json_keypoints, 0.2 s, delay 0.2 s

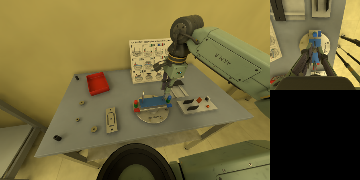R 565 -142 1011, 0 -1 -100, -98 -19 0, 15. Base. Head 2 45. Camera 237 2 1329, 70 2 -71, 3 -100 0
{"arm": {"points": [564.6, -140.9, 1131.4, 582.1, -138.4, 1011.4, 547.5, -145.2, 1011.4]}, "base": [0.0, 0.0, 0.000], "head": [0.031, 0.793]}

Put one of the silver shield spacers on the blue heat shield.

{"arm": {"points": [564.5, -141.0, 1127.6, 580.4, -138.7, 1007.6, 549.2, -144.9, 1007.6]}, "base": [-0.1, 0.0, 0.000]}
